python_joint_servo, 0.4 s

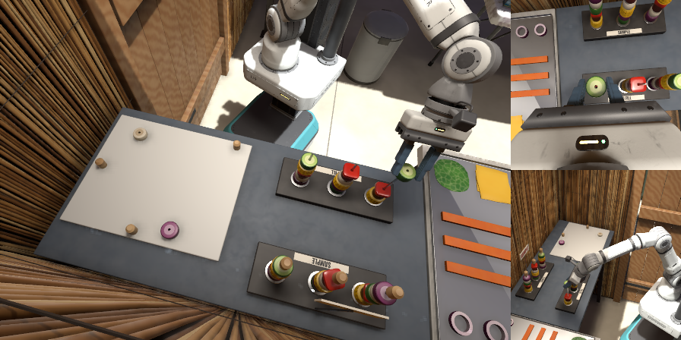R joints -61 25 78 -25 54 -131, 445 550 180, 50 20 -84, 39 -92 1, 38. Torso joints 348. Camera 857 415 665, -39 -22 -89, -60 80 6
arm.servo_j([-1.073, 0.441, 1.355, -0.434, 0.935, -2.281])
arm.gripper.move(0.038)
torso.move(0.348)

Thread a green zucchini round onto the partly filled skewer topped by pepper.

arm.servo_j([-1.073, 0.461, 1.441, -0.472, 0.841, -2.221])
arm.gripper.move(0.036)
